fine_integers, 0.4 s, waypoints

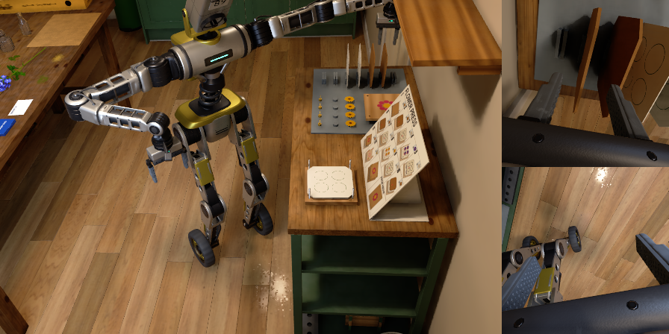R 300 -340 124, 0 0 -100, 0 -100 0, 110. L 215 761 206, -2 -2 -100, -64 -77 3, 52. Base. Camera 1560 -718 1253, -65 36 -67, 54 84 -8
29973,-33980,12414,-31408,14,2,11000,21477,76087,20623,29281,-10575,-153,5177,0,0,0

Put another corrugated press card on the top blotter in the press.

29973,-33977,12412,-31408,14,3,11000,21310,76227,16720,29289,-10580,-164,1977,-2,-2,-5
